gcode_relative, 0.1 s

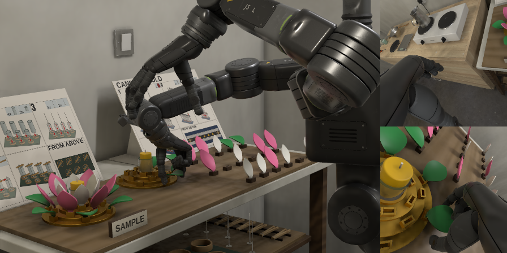R 502 -56 40, -4 -3 -100, -24 -97 4, 36, tips 15 12 124, 16 81 125, 7 44 74, -10 41 65, -21 40 59. L 243 425 316, 0 0 -100, -87 -50 0, 96, tips 15 12 123, 21 -106 124, 4 -106 125, -13 -107 122, -28 -104 102. Base. Camera -321 1409 504, 46 -87 -19, -89 -46 -3

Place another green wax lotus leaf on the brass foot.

T1 G91 G1 X0.6 Y0.2 Z7.9 A0.0 B0.0 C0.0 S35.6
